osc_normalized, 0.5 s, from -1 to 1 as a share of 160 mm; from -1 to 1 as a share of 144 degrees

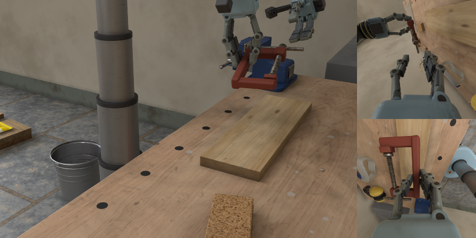R 552 -232 171, 14 8 -99, -97 -16 -15, 17. L 601 -56 214, 14 -95 -29, 29 32 -90, 38. Camera 867 -1009 393, -48 78 -39, 85 52 0

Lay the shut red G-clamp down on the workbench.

[-0.134, -0.790, -0.180, -0.036, 0.005, 0.034, 0.99, -0.031, 0.225, 0.064, 0.000, 0.000, 0.000, 0.27]
